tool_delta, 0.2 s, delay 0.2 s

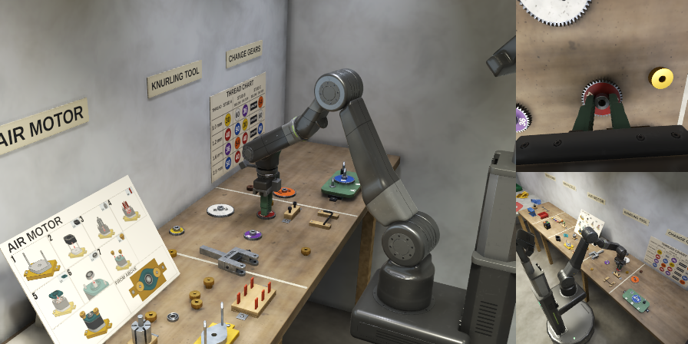R 37 815 1695, 0 100 0, 42 0 91, 21. Base. Camera 836, 0 37 93, 100 -1 0

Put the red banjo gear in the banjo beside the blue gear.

R497507454500500500479 B500500500
